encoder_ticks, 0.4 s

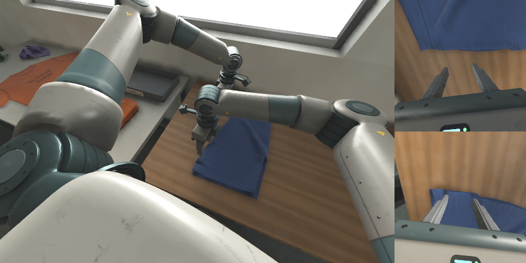R joints 81 -8 -95 101 -100 88 17, 406 185 884, 0 1 -100, 100 5 0, 66. L joints 102 33 -123 92 -80 63 -33, 652 221 885, 0 -1 -100, -100 -5 0, 66. Torso joints 719. Base. Head 32 54. Camera 119 42 1434, 50 31 -81, 53 -85 0
2965,1954,965,3194,907,3046,2241,66,3204,2419,649,3093,1136,2765,1671,66,719,0,0,2048,2412,2661

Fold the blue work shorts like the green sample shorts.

2987,2083,978,3310,928,3051,2206,66,3228,2432,648,3129,1139,2775,1703,66,718,0,0,2048,2411,2661
